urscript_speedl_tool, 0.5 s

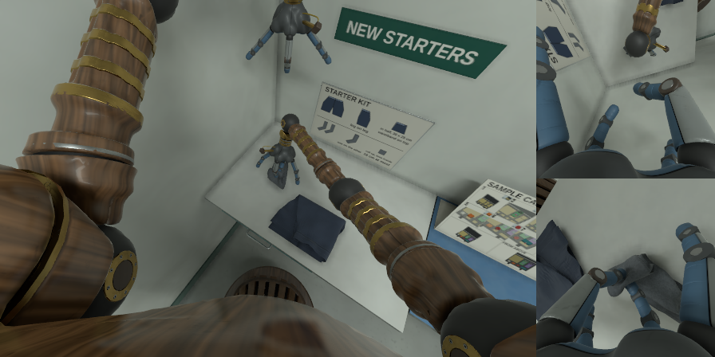R 48 866 564, -17 93 -34, 43 38 82, 5, tips 0 -12 180, 116 0 177, -2 13 177, -116 0 177. L 73 396 750, 0 100 0, -11 0 -99, 46, tips 0 32 179, 146 0 157, 0 -33 179, -146 0 158. Base. Head 10 58. Camera 1735, 0 85 52, 100 0 0

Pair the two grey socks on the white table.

speedl(in_tool([0.009, 0.042, -0.004, 0.15, -0.10, -0.23]), a=5) # right
rq_move(255) # right
set_thumb([0.000, 0.000, 0.000]) # right
set_index([0.000, 0.000, 0.000]) # right
set_middle([0.000, 0.000, 0.000]) # right
set_ring([0.000, 0.000, 0.000]) # right
speedl(in_tool([-0.001, 0.000, 0.000, 0.00, 0.00, 0.00]), a=5) # left
rq_move(195) # left
set_thumb([0.000, 0.000, 0.000]) # left
set_index([0.000, 0.000, 0.000]) # left
set_middle([0.000, 0.000, 0.000]) # left
set_ring([0.000, 0.000, 0.000]) # left
set_base([0.000, 0.000, 0.000])
set_head([0.00, 0.00])
